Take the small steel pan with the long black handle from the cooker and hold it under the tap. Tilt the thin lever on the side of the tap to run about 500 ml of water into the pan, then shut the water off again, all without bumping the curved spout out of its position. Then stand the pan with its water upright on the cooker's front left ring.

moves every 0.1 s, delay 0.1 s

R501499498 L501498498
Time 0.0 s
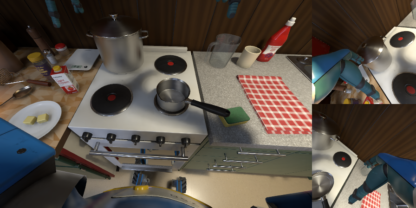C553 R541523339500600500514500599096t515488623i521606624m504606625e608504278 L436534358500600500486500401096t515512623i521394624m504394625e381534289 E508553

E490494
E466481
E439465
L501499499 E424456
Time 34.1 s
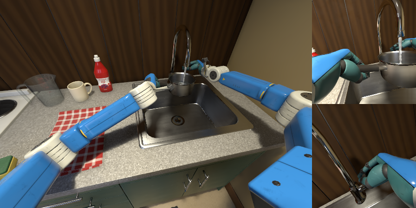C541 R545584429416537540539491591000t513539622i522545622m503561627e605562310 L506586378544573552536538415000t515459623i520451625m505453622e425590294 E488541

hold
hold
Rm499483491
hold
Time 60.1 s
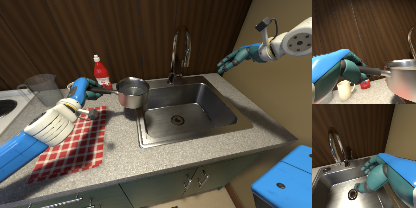C541 R565554364437574521539507592044t515517624i522576626m504577625e627522257 L447571351531559575534567434000t514462623i522454623m505455621e378591251 E488541

hold
hold
L499496498501500496500i498514493
L498495498501500495500
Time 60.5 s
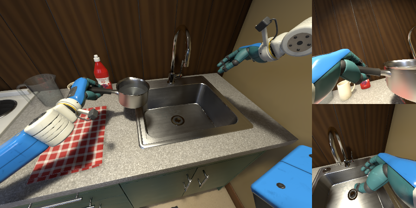C541 R565554364437574521539507592044t515517624i522576626m504577625e627522257 L447571351531558575534567434000t514462623i522454623m505455621e378591251 E488541

L498495498501500495500
L498495498501501494500t513473488i499513494
L497495498501501494500
L497495498500501493500
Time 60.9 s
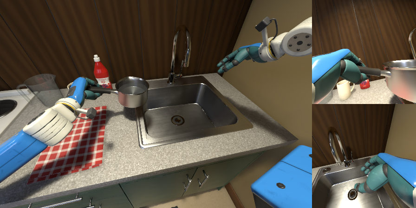C541 R565554364437574521539507592044t515517624i522576626m504577625e627522257 L446571351533557575536566434000t514462623i520453624m505455621e378591250 E488541

L497495498500500493500t512473488i498514493
L497495499500500493500i498515492
L497496499501501493500
L497495498501501494500
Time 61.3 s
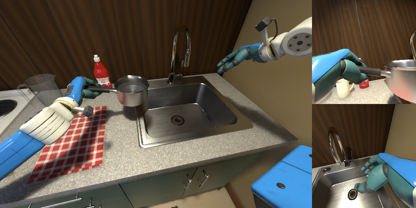C541 R565554364437574521539507592044t515517624i522576626m504577625e627522257 L445570352536557574539563433000t514462623i521454624m505455621e378591250 E488541

L498495497501501494500i499513494
hold
L499496498
L499496498500500496500i499514493
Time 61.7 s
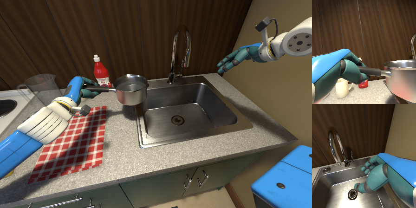C541 R565554365437574521539507592044t515517624i522576626m504577625e627522257 L445570352539555574540562433000t514462623i520453624m505455621e377591248 E488541

hold
hold
L500496497i498514493
hold
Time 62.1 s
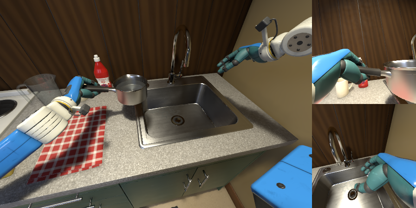C541 R565554364437574521539507592044t515517624i522576626m504577625e627522257 L444570352539556573540561432000t514462623i521454624m505455621e377591248 E488541

hold
Lt513473488
L501496497
hold
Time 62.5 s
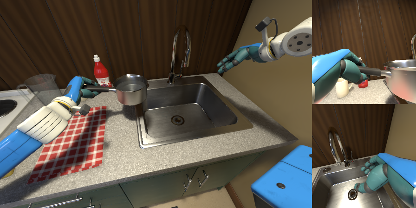C541 R565554364437574521539507592044t515517624i522576626m504577625e627522257 L445570352539556573540561432000t515462623i521454624m505455621e377591248 E488541

hold
hold
hold
hold
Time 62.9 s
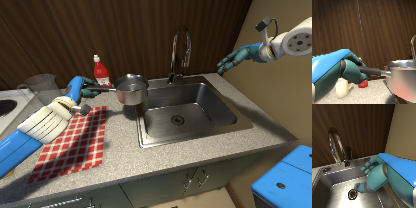C541 R565554364437574521539507592044t515517624i522576626m504577625e627522257 L445570352539556573540562432000t515462623i521453624m505455621e377591249 E488541

hold
hold
hold
hold
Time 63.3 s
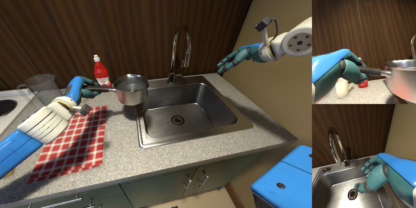C541 R565554364437574521539507592044t515517624i522576626m504577625e627522257 L445570352539556573540562432000t515462623i521454624m505455621e377591249 E488541

hold
hold
hold
hold
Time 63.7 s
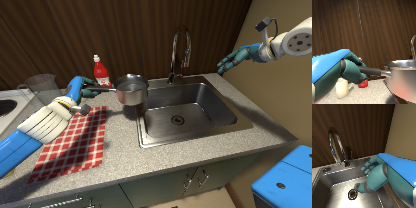C541 R565554364437574521539507592044t515517624i522576626m504577625e627522257 L445570352539556573540562432000t515462623i521453624m505455621e377591249 E488541

hold
hold
hold
hold
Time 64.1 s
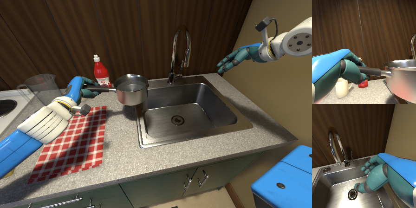C541 R565554364437574521539507592044t515517624i522576626m504577625e627522257 L445570352539556573540562432000t515462623i521454624m505455621e377591249 E488541

hold
hold
Lt513472487 B500502500
B499506500
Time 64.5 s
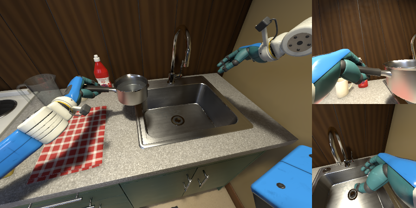C541 R565554364437574521539507592044t515517624i522576626m504577625e627522257 L445570352539556574540562432000t515462623i521454624m505455621e377591249 E488541

B498512500
B497517500
B496522500
B494527500
